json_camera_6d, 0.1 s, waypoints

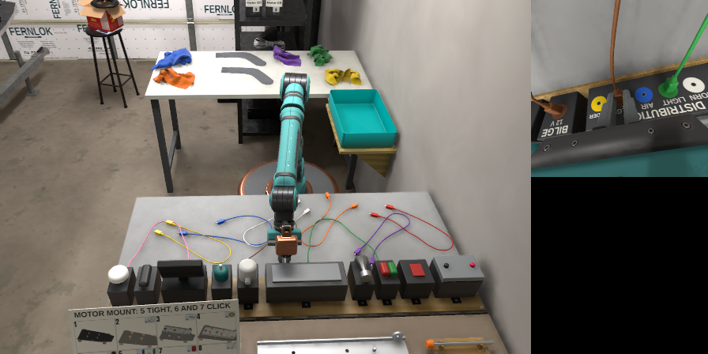R 63 297 1431, 1 99 11, 100 -1 4, 13. Camera 1209, 1 -76 -65
{"arm": {"position": [0.063, 0.297, 1.431], "rotation": [-0.043, -0.113, 0.993, 0.999, -0.013, 0.042], "gripper": 0.013}}

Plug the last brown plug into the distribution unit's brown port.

{"arm": {"position": [0.064, 0.296, 1.432], "rotation": [-0.044, -0.110, 0.993, 0.999, -0.016, 0.043], "gripper": 0.028}}
